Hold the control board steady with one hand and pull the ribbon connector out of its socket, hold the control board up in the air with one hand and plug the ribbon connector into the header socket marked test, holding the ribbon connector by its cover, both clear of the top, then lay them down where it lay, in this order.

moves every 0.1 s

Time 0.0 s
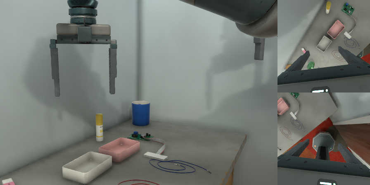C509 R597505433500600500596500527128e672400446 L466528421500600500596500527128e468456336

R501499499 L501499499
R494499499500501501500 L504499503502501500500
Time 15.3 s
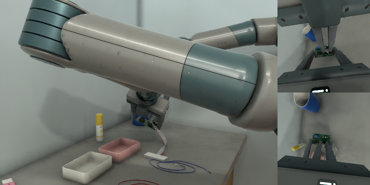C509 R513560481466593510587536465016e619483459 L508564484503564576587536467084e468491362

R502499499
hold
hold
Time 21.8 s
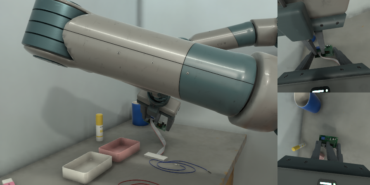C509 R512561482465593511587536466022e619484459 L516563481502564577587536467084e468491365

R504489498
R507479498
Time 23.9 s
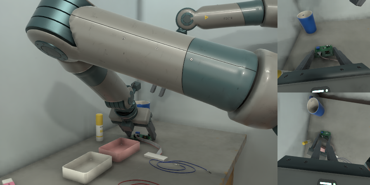C509 R516538481465593510587536466022e623472456 L504577485526567570594501465084e470488367

Le499503501
L502499499500500500524
hold
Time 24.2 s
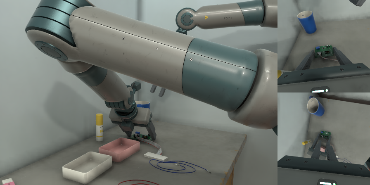C509 R516538481465593510587536466022e623472456 L504577485526567570594501465084e469488367

hold
hold
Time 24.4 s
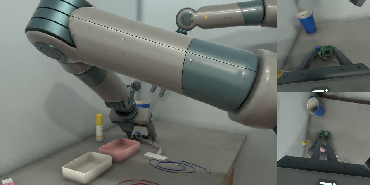C509 R516538481465593510587536466022e623472456 L504577485526567569594501465084e469488367

hold
hold
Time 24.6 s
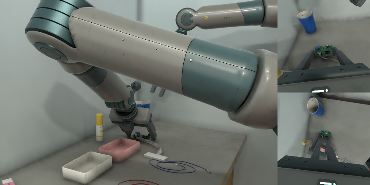C509 R516538481465593510587536466022e623472456 L504578485526567569594501465101e469488367

hold
hold
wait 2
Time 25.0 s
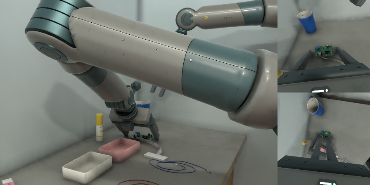C509 R516538481465593510587536466022e623472456 L504578485526567569594501465108e469488367

L501494497
L500486494
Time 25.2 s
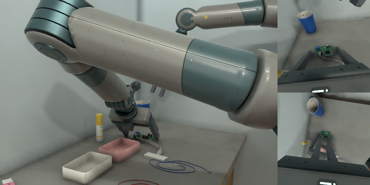C509 R516538481465593510587536466022e623472456 L503577485526567569594501465108e469488367

L499474489
L497464484
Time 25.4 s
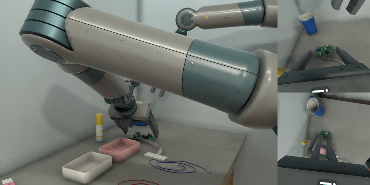C509 R516538481465593510587536466022e623472456 L503573483525567570594501465108e469489363

L496459481
L495460480
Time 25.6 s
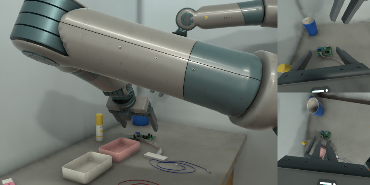C509 R516538481465593510587536466022e623472456 L502567481525567570594501465108e468490357

L496466483
L498476487
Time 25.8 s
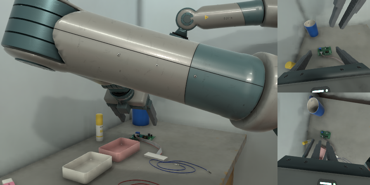C509 R516538481465593510587536466022e623472456 L501560477525567570594501465108e467491351

L499485492
hold
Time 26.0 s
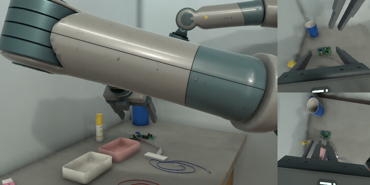C509 R516538481465593510587536466022e623472456 L500558476525567570594501465108e467492348

L501496498
hold
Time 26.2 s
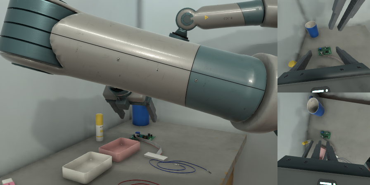C509 R516538481465593510587536466022e623472456 L500558476526567570594501465108e467492348

hold
hold
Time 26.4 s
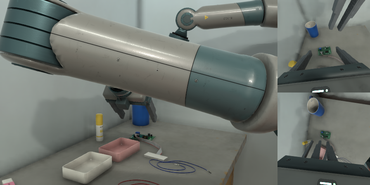C509 R516538481465593510587536466022e623472456 L500558476526567570594501465108e467492348

hold
hold
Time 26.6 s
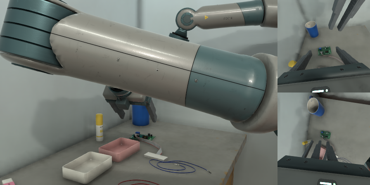C509 R516538481465593510587536466022e623472456 L500558476526567570594501465108e467492348

hold
hold
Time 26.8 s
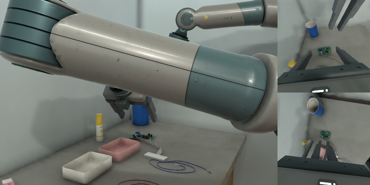C509 R516538481465593510587536466022e623472456 L500558476526567570594501465108e467492348

done
